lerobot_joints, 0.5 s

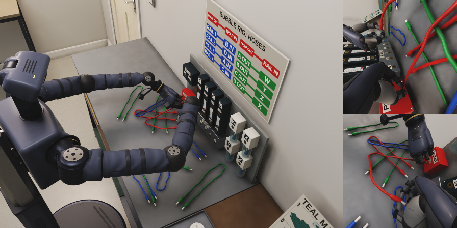R joints 81 35 -86 71 98 -69 -16, 604 -161 66, -28 -12 -95, 57 78 -26, 0, tips 19 36 106, 19 56 108, 7 45 63, -10 43 56, -22 42 51. L joints 66 12 -66 49 98 -41 -108, 740 -17 47, 70 -20 -68, 28 96 0, 0, tips 15 -38 124, 16 -57 125, 6 -44 71, -9 -40 62, -21 -39 56. Torso joints 673. Base. Camera -78 -871 1157, 47 53 -71, 75 -66 0
{"right_j1.pos": 81.5, "right_j2.pos": 34.9, "right_j3.pos": -85.5, "right_j4.pos": 71.5, "right_j5.pos": 97.7, "right_j6.pos": -68.8, "right_j7.pos": -16.1, "right_grip.pos": 0, "right_thumb_x.pos": 18.7, "right_thumb_y.pos": 35.7, "right_thumb_z.pos": 106.3, "right_index_x.pos": 19.3, "right_index_y.pos": 55.6, "right_index_z.pos": 107.6, "right_middle_x.pos": 6.5, "right_middle_y.pos": 45.0, "right_middle_z.pos": 62.7, "right_ring_x.pos": -10.1, "right_ring_y.pos": 43.0, "right_ring_z.pos": 56.2, "right_little_x.pos": -21.8, "right_little_y.pos": 41.9, "right_little_z.pos": 50.6, "left_j1.pos": 66.3, "left_j2.pos": 11.7, "left_j3.pos": -65.9, "left_j4.pos": 49.3, "left_j5.pos": 98.0, "left_j6.pos": -41.4, "left_j7.pos": -107.6, "left_grip.pos": 0, "left_thumb_x.pos": 15.4, "left_thumb_y.pos": -38.3, "left_thumb_z.pos": 124.0, "left_index_x.pos": 15.9, "left_index_y.pos": -56.9, "left_index_z.pos": 125.3, "left_middle_x.pos": 6.0, "left_middle_y.pos": -43.8, "left_middle_z.pos": 70.8, "left_ring_x.pos": -9.4, "left_ring_y.pos": -40.4, "left_ring_z.pos": 62.5, "left_little_x.pos": -20.8, "left_little_y.pos": -39.4, "left_little_z.pos": 55.9, "t1.pos": 673.4, "forward.pos": 0.0, "left.pos": 0.0, "turn_left.pos": 0.0}

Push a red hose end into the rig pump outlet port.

{"right_j1.pos": 81.3, "right_j2.pos": 34.6, "right_j3.pos": -85.5, "right_j4.pos": 70.7, "right_j5.pos": 97.9, "right_j6.pos": -68.9, "right_j7.pos": -16.7, "right_grip.pos": 0, "right_thumb_x.pos": 20.2, "right_thumb_y.pos": 50.1, "right_thumb_z.pos": 98.9, "right_index_x.pos": 21.7, "right_index_y.pos": 40.7, "right_index_z.pos": 97.5, "right_middle_x.pos": 6.5, "right_middle_y.pos": 45.0, "right_middle_z.pos": 62.6, "right_ring_x.pos": -10.6, "right_ring_y.pos": 42.5, "right_ring_z.pos": 55.9, "right_little_x.pos": -21.5, "right_little_y.pos": 41.5, "right_little_z.pos": 50.8, "left_j1.pos": 66.9, "left_j2.pos": 9.1, "left_j3.pos": -64.5, "left_j4.pos": 44.1, "left_j5.pos": 99.4, "left_j6.pos": -42.6, "left_j7.pos": -111.4, "left_grip.pos": 0, "left_thumb_x.pos": 20.4, "left_thumb_y.pos": -76.3, "left_thumb_z.pos": 102.0, "left_index_x.pos": 23.9, "left_index_y.pos": -19.9, "left_index_z.pos": 102.3, "left_middle_x.pos": 6.1, "left_middle_y.pos": -44.0, "left_middle_z.pos": 64.9, "left_ring_x.pos": -10.0, "left_ring_y.pos": -41.2, "left_ring_z.pos": 56.9, "left_little_x.pos": -21.2, "left_little_y.pos": -40.7, "left_little_z.pos": 51.9, "t1.pos": 673.4, "forward.pos": 0.0, "left.pos": 0.0, "turn_left.pos": 0.0}
